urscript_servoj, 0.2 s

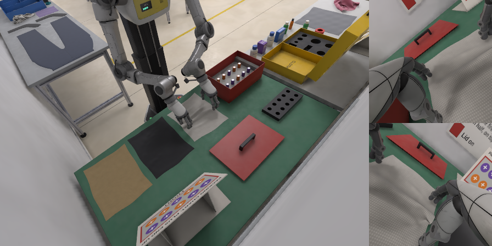R joints 7 13 -19 95 0 -63 25, 593 -238 858, 0 0 -100, 100 0 0, 89, tips 10 -2 134, 26 103 136, 6 103 136, -11 44 71. L joints 30 8 -62 78 -5 -71 72, 596 -38 856, 0 0 -100, -100 0 0, 90, tips 10 2 133, 26 -104 136, 6 -104 135, -11 -44 71. Torso joints 919. Base. Camera 1175 -606 1727, -52 33 -79, 65 75 -11
servoj([0.1242, 0.2293, -0.3398, 1.6596, 0.0002, -1.0928, 0.4399]) # right
rq_move(37) # right
set_thumb([0.010, -0.002, 0.134]) # right
set_index([0.026, 0.103, 0.136]) # right
set_middle([0.006, 0.103, 0.136]) # right
set_ring([-0.011, 0.044, 0.071]) # right
servoj([0.5217, 0.1366, -1.0759, 1.3678, -0.0941, -1.2316, 1.2579]) # left
rq_move(35) # left
set_thumb([0.010, 0.002, 0.133]) # left
set_index([0.026, -0.104, 0.136]) # left
set_middle([0.006, -0.104, 0.135]) # left
set_ring([-0.011, -0.044, 0.071]) # left
set_torso([0.919])
set_base([0.000, 0.000, 0.0000])

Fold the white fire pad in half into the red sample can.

servoj([0.1234, 0.2231, -0.3430, 1.6416, -0.0072, -1.0762, 0.4429]) # right
rq_move(36) # right
set_thumb([0.010, -0.002, 0.133]) # right
servoj([0.5198, 0.1310, -1.0793, 1.3468, -0.0999, -1.2145, 1.2641]) # left
rq_move(33) # left
set_thumb([0.010, 0.003, 0.133]) # left
set_middle([0.007, -0.103, 0.135]) # left
set_ring([-0.011, -0.044, 0.072]) # left
